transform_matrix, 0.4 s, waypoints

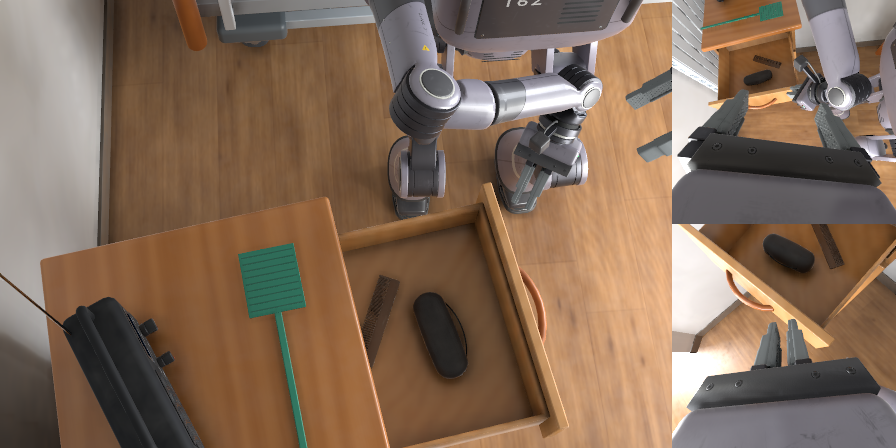R 395 -42 156, 57 -35 -74, -52 -85 0, 14. L 389 89 393, 11 -74 -66, -96 10 -28, 94. Camera 938 -373 1536, -35 1 -94, 7 100 -2
right matrix: 0.635 -0.522 0.570 0.395 -0.389 -0.853 -0.348 -0.042 0.668 -0.001 -0.745 0.156; gripper: 0.014
left matrix: -0.273 -0.955 0.114 0.389 -0.666 0.103 -0.739 0.089 0.694 -0.277 -0.664 0.393; gripper: 0.094

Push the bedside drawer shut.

right matrix: 0.635 -0.533 0.559 0.388 -0.403 -0.846 -0.350 -0.029 0.659 -0.003 -0.752 0.087
left matrix: -0.273 -0.955 0.113 0.390 -0.666 0.102 -0.739 0.088 0.694 -0.277 -0.664 0.393
